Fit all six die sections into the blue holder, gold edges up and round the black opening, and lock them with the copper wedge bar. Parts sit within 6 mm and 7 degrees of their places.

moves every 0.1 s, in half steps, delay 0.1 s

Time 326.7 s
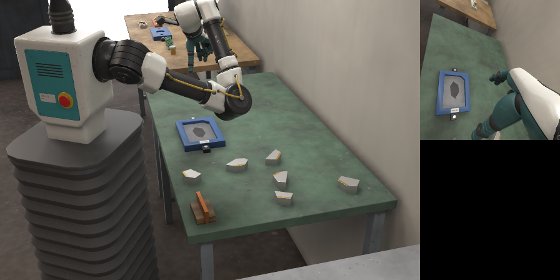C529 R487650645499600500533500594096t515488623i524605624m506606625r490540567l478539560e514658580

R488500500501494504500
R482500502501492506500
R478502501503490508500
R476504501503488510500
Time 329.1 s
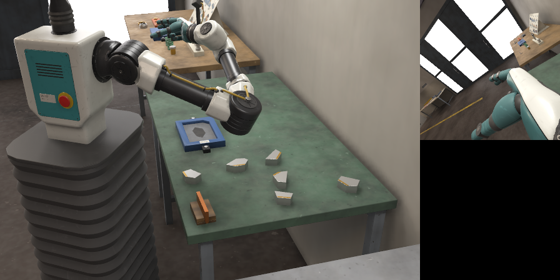C529 R457617645402512514514497599096t515488623i524605624m506606625r490540567l478539560e518651548

R585468556483536562500
R601488562478542560500
R616508564474546559500
R625532559470550556500e503474478
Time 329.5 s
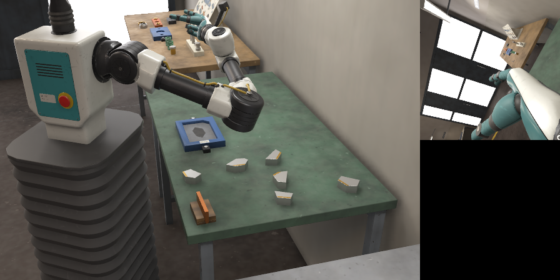C529 R478611658413473542536522590096t515488623i524605624m506606625r490540567l478539560e519646542

R632558552464554554500
R636584543459556551500e506466483
R638608527455558548500e506470487
R634632508450560544500e506470489
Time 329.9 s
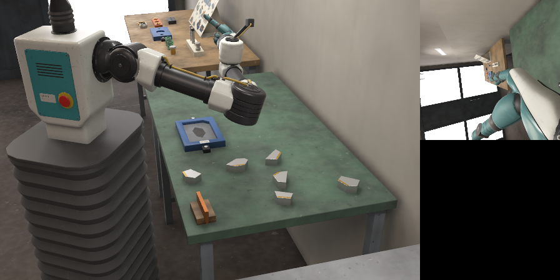C529 R509625669451462578551561561096t515488623i524605624m506606625r490540567l478539560e520640538

R625642487447560537500e505466493
R618656464441560536500e506468497
R611654442441560536500e506468499
R603642423447560537500e506472503
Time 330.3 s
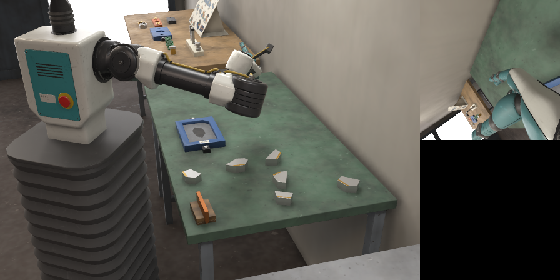C529 R538658664498491600544589509096t515488623i524605624m506606625r490540567l478539560e521634536

R599626410452560538500
R594606404460562539500
R586586401468562540500
R576572401474564541500
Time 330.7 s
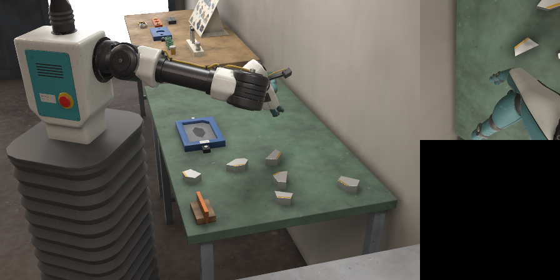C529 R560685645538527588512593466096t515488623i524605624m506606625r490540567l478539560e522630537

R562562401480564540500
R550554402482562540500
R533548406484560540500
R518542410487558539500
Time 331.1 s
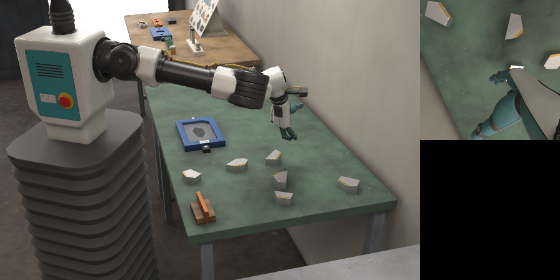C529 R574700623560553560467585458096t515488623i524605624m506606625r490540567l478539560e522629537

R503536418489554539500
R492528424489552537500
R485522433491548537500
R478518440491544537500
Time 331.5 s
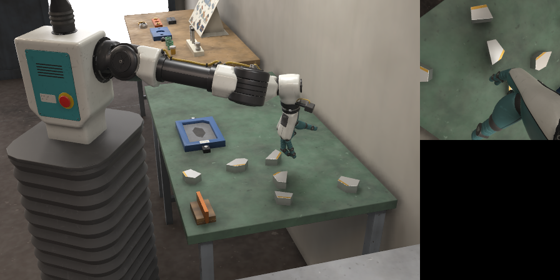C529 R575709605560574530431567473096t515488623i524605624m506606625r490540567l478539560e523627538

R473514448493542535500
R469508458495540534500
R469502463495536534500
R466498471496532532500
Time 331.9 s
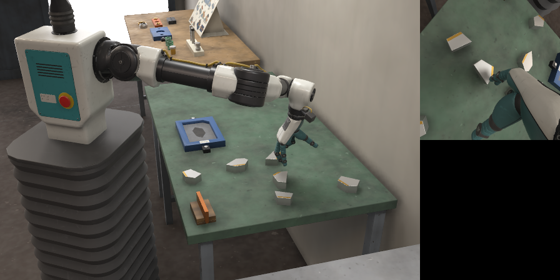C529 R570713594544589510411545495096t515488623i524605624m506606625r490540567l478539560e523628538

R467496477496530530500
R468492482498526528500
R470490486500524526500
R473488488499522522500
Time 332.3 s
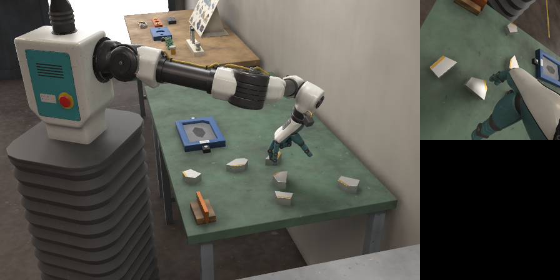C529 R563714589525597502404524514096t515488623i524605624m506606625r490540567l478539560e522629538

R475486493499520520500
R476486495501516520500
R478486497502514518500
R480488497502512514500
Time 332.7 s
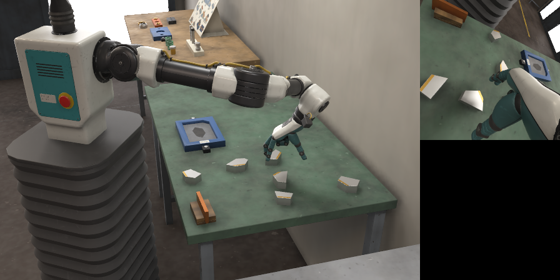C529 R558712588510600500404509527096t515488623i524605624m506606625r490540567l478539560e523628538

R484488498500510512500
R486488498501508510500
R488492500501506506500
R492492499499502504500
